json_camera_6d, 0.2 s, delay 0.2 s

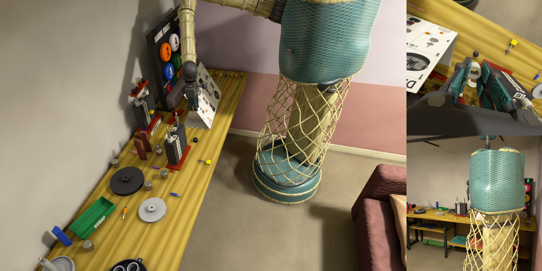R -54 -167 1522, 7 72 69, -19 69 -70, 22. Base. Camera 1194, -7 -72 -69
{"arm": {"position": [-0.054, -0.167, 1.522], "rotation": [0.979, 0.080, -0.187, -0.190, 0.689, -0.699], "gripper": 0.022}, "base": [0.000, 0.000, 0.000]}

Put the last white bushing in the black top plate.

{"arm": {"position": [-0.129, -0.176, 1.431], "rotation": [0.789, 0.386, -0.478, -0.611, 0.574, -0.545], "gripper": 0.000}, "base": [0.000, 0.000, 0.000]}
